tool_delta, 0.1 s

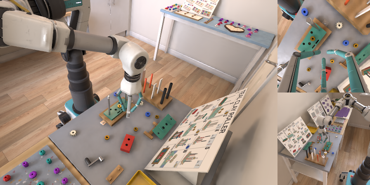R 6 574 466, -2 100 1, 85 2 -52, 26, tips 0 -19 200, 17 9 199, -17 10 200. Base. Camera 637, 7 69 72, 100 -10 0

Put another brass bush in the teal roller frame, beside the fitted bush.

R479551512498500481499t500500500i500500500m500500500 B500500500
